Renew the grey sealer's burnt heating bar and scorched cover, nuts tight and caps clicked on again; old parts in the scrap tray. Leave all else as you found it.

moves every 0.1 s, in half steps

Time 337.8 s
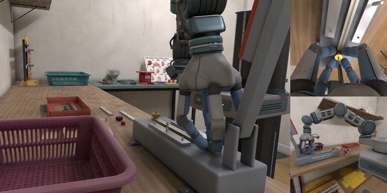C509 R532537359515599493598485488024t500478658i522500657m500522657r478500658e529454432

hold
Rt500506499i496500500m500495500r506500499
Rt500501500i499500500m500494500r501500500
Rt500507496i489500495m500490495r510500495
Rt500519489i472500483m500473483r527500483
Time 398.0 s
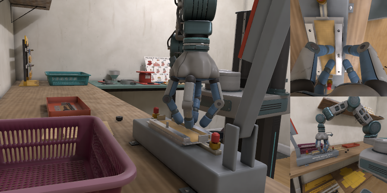C509 R527535391500600499593499464037t500471658i528500658m500528658r472500658e534439457

R491464515
R477460536
R460466561
R448480580
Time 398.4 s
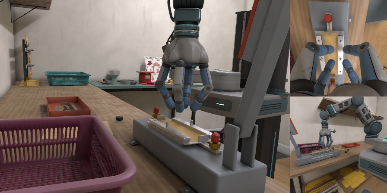C509 R521527400500600499593500464037t500472658i528500658m500528658r472500658e532435465

R442492589
R441498593
R441500595
R441500595
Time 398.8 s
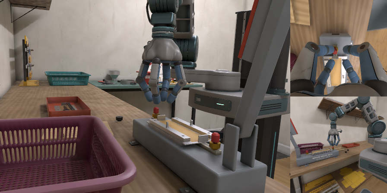C509 R508526421500600499593499464037t500472658i528500658m500528658r472500658e530430481

R439500592
R439500592502500500500e495496560
R441500593e497498558
R441500593
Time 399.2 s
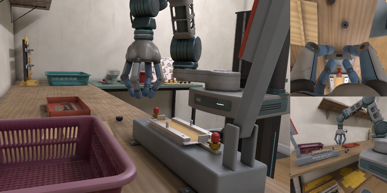C509 R497526438500600499593499464037t500472658i528500658m500528658r472500658e529428495

R439500592502500500500
R440500590
R442510589
R445526587
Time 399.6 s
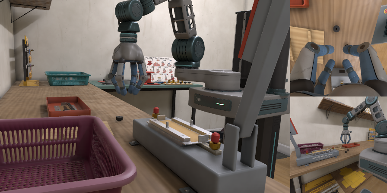C509 R484527458500600499593499464037t500472658i528500658m500528658r472500658e527428504

R453550572
R468574551
R481578527
R492564509e476526487
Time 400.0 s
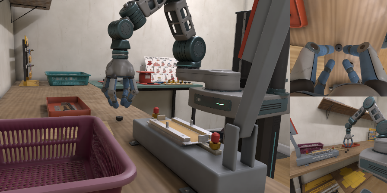C509 R476541470501600500593499464037t500472658i528500658m500528658r472500658e521431505

R500540502
R502516500
hold
hold
hold
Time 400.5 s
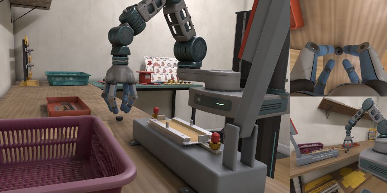C509 R476546470500600500593500464037t500472658i528500658m500528658r472500658e519434504

R500514500
R500526500
R500528500
R500520500
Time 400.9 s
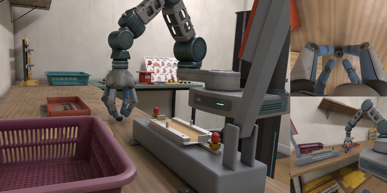C509 R476550470500600500593500464037t500472658i528500658m500528658r472500658e517435502

R502518500
R500516500
R500510500
hold
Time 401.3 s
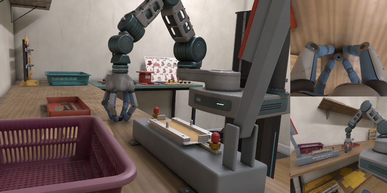C509 R476554470500600500593500464037t500472658i528500658m500528658r472500658e516437501

hold
Rt500505500i494500500m500494500r506500500
hold
Rt500505500i494500500m500494500r506500500
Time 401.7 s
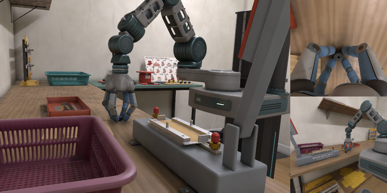C509 R476554470500600500593500464028t500476658i524500658m500524658r477500658e516437501

Rt500505500i494500500m500494500r506500500
Rt500505500i494500500m500494500r506500500
Rt500505500i494500500m500494500r506500500
Ri499500499m500499499r501500499
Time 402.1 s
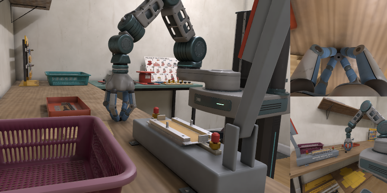C509 R476554470500600500593500464020t500480658i520500659m500519659r481500659e516437501

Rt500504498i491500496m500492496r508500496
Rt500509495i484500492m500485492r515500492
Rt500512493i479500489m500480489r520500489
Ri480500489
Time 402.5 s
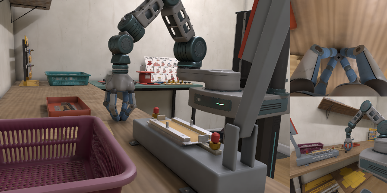C509 R476554470500600500593500464018t500482657i519500658m500518658r482500658e516437501

hold
Rt500510495
Ri481500490
R500498500
R500488500
R500474500500496500500
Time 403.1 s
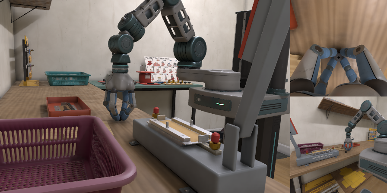C509 R476553470500600500593500464017t500482657i518500658m500518657r482500657e516436502

R500456500500488500500
R500436498500480500500
R503416494500474500500
R507406487502468500500
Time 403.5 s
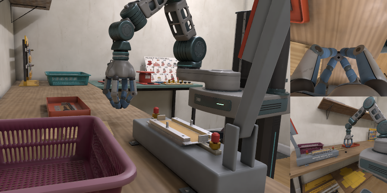C509 R477539470500600499597500477017t500482657i518500658m500518657r482500657e522431506

R516416460502464500500
R527438432500464498500
R535466411500464498500
R539488402500464498500
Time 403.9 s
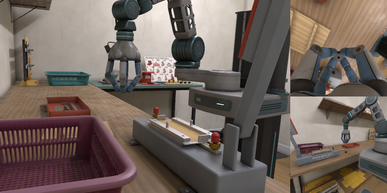C509 R482525457500600500600500504017t500482657i518500658m500518657r482500657e527428503

R542500400500464500500
R542502400500464500500
R542500400500464500500e497516442
R542500400500464500500
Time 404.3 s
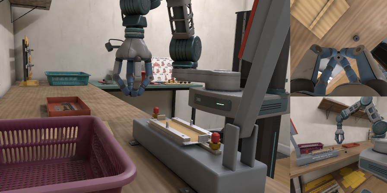C509 R491525435500600500595500531017t500482657i518500658m500518657r482500657e525430491

R543500402500464500500
R542500400498464500500
R542500400498464500500
R541500402498464500500
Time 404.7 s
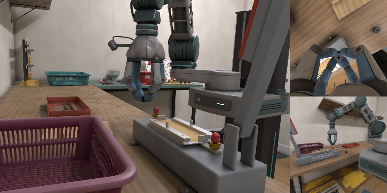C509 R500525414500600500583500555017t500482657i518500658m500518657r482500657e525433475

R541500402500466500500
R541500402500466500500
R539502406498466500500
R534504417498470500500e507532434
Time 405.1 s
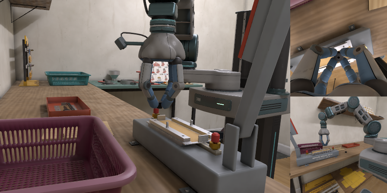C509 R509526392500600501566499575017t500482657i518500658m500518657r482500657e526438459

R523516443498480502500
R514526472500490502500
R504518491
R500506498i480501489r519501490
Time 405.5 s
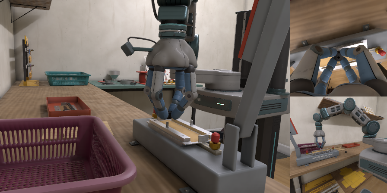C509 R512529384500600501558500581017t500482657i518500658m500518657r482500657e528443451

hold
R500500500498500500500
hold
hold
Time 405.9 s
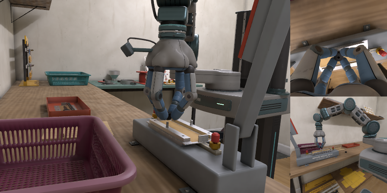C509 R512530384500600500559500581017t500482657i518500658m500518657r482500657e527443451

R500500500500498500500
R500502500500486500500
R500506502500476500500
R500510502500482500500
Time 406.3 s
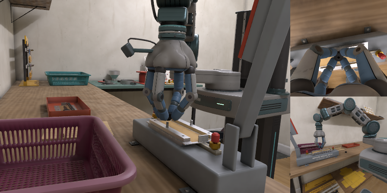C509 R512530384500600500551500586017t500482657i518500658m500518657r482500657e527443451

R500510500
R500510500
R502510500
R500510500
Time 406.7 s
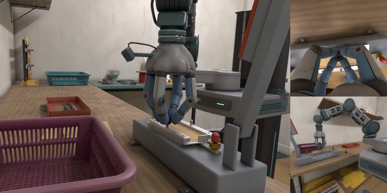C509 R512532384500600500548500588017t500482657i518500658m500518657r482500657e527444451

R500510500
hold
hold
hold
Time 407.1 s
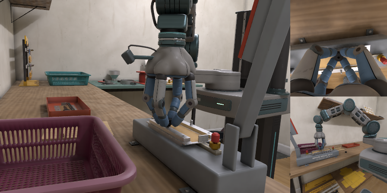C509 R512533384500600500548500588017t500482657i518500658m500518657r482500657e527444451

R500502500500512500500i480501489r519501490
R500502500500528500500i480501489r519501490
R500502500500562500500i480501489r519501490
R500502500500592500500i480501489r519501490
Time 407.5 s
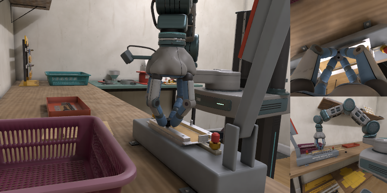C509 R512533384500600500574500567017t500482657i518500658m500518657r482500657e527444450

R500502500500606500500i480501489r519501490
R500502500500610500500i480501489r519501490e500502500
R500502500500610500500i480501489r519501490
R500502502500610500500i480501489r519501490
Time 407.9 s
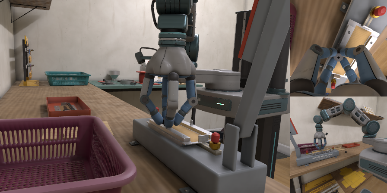C509 R512533384500600500600500493017t500482657i518500658m500518657r482500657e527443450

R500502500500610498500i480501489r519501490
R500502500500610498500i480501489r519501490
R500502500500608500500i480501489r519501490e500504500
R500502502500608500500i480501489r519501490
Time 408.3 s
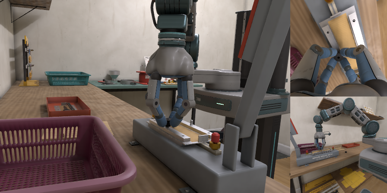C509 R512534384500600500564500423017t500482657i518500658m500518657r482500657e527443450

R500502502500610500500i480501489m499482491r519501490
R500502500500610500500i480501489m499482491r519501490
R500502500500608500500i480501489m499482491r519501490
R500502500500608498500t500510496i480501489r519501490
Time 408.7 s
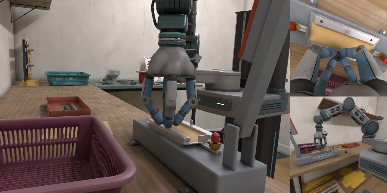C509 R512534384500600500487500401017t500482657i518500658m500518657r482500657e527442450

R500502500500608498500i480501489r519501490
R500502500500608500500i480501489r519502490e500502500
R500502502500608500500t500510495i480502489m499482490r519502490
R500502502500608500500i480502489m499482490r519502490
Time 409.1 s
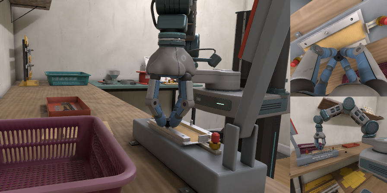C509 R512534384500600500420500441017t500482657i518500658m500518657r482500657e527442450

R500502500500610500500i480502489m499481490r519502490
R500502500500610500500i480502489m499482491r519502490
R500502500500608500500i480502489m499482491r519502490
R500502500500608500500i480502489m499482491r519502490e500506502
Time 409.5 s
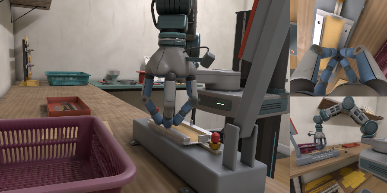C509 R512534384500600500402500518017t500482657i518500658m500518657r482500657e528441449

R500502500500608500500i480502489m499482491r519502490
R500502500498608500500i480502489m499482491r519502490
R500502500500608500500i480502489m499482491r519502490
R500502500500608500500i480502489m499481491r519502490
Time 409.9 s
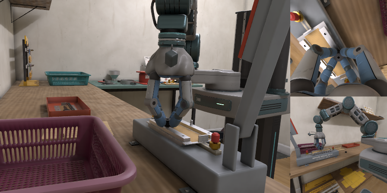C509 R512534384500600500445500583017t500482657i518500658m500518657r482500657e528441449

R500502500500610500500i480502489m499482491r519502490
R500502500500602500500i480502489m499481490r519502490
R500502500500564500500i480502489m499482490r519502490
Ri480502489m499482490r519502490
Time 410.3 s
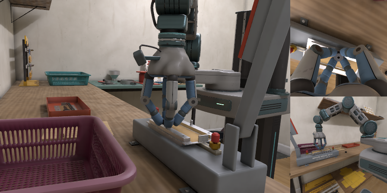C509 R512534384500600500501500600017t500482657i518500658m500518657r482500657e528440448

Ri480502488m499482490r519502490
Ri480502489m499482491r519502490
Rt500507497i485501492m499486493r514501493
R500502500500496500500t500502499i495500498m500495498r505500498
R500502500500490500500t500499500i501500500m500501500r499500500
R500502500500478500500t500497500i503500500m500503500r497500500
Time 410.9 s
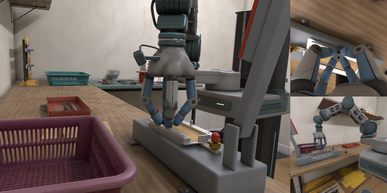C509 R512534384500600500498500600019t500480657i519500658m500519658r481500658e528440448

R500502500500462500500t500495500i505500500m500505500r495500500
R500502500500432500500t500494500i506500500m500507500r493500500
R500500500498406500500t500496500m500505500r495500500e497508506
R500498500498394500500i502500500m500502500r498500500
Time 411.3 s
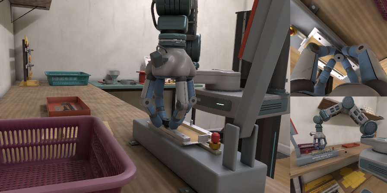C509 R512534384500600500453500588032t500474657i525500658m500525658r475500658e528440449

R500498502500392500500
R500500500500392500500
R500502498500392500500
R500500500500392500500
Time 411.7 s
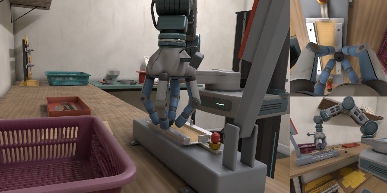C509 R512534384500600500404500527032t500474657i526500658m500525658r475500658e528441449

R500500500500392500500
R500500500500392500500e498508502
R500500500500392500500
R500498500500392500500
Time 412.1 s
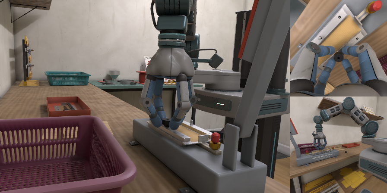C509 R512534384500600500414500448032t500474657i526500658m500525658r475500658e527442450

R500500500500392500500
R498500500500392500500
R498500502500392500500e498508502
R500500500500392500500
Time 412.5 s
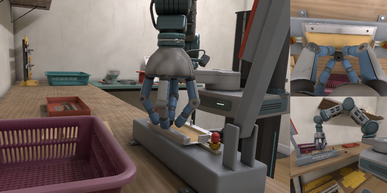C509 R512534384500600500478500402032t500474657i526500658m500525658r475500658e527442450

R502498500500392500500
R502498500500392502500
R500500500500392502500
R500500500500392500500
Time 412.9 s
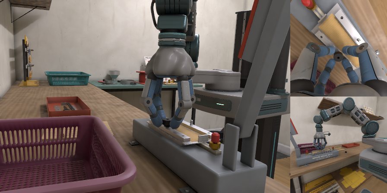C509 R512534384500600500556500417032t500474657i526500658m500525658r475500658e527442450

R500500500500394500500e498508500
R500500500500392500500
R500500502500392500500
R500500500500392500500
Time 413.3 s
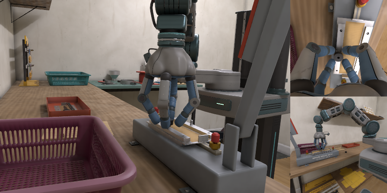C509 R512534384500600500598500483032t500474657i526500658m500525658r475500658e527443450

R500500500500392502500
R500498500500392502500
R500500500500392500500e499510504
R500500500500392500500
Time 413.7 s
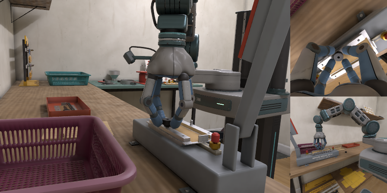C509 R512534384500600500580500559032t500474657i526500658m500525658r475500658e527444450

R500500502500400500500
R500498498500438500500
R500500500500478500500
hold
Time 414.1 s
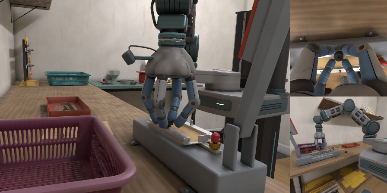C509 R512534384500600500544500590032t500474657i526500658m500525658r475500658e527444451

hold
Rt500504501i494500500m500494500r506500500
R500500500500502500500
R500500500500504500500t500505500i494500500m500494500r506500500
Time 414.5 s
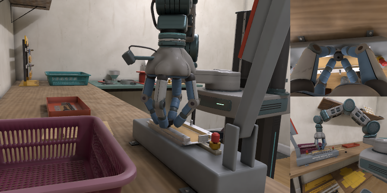C509 R512534384500600500544500590028t500476658i523500658m500523658r477500658e527444451

R500500500500508500500t500506500i494500500m500494500r506500500
R498500500500516500500t500502500i499500500m500494500r501500500
R500500500500530500500t500503498i494500497m500495497r506500497
R500500500500560500500t500508495i487500493m500488493r513500493
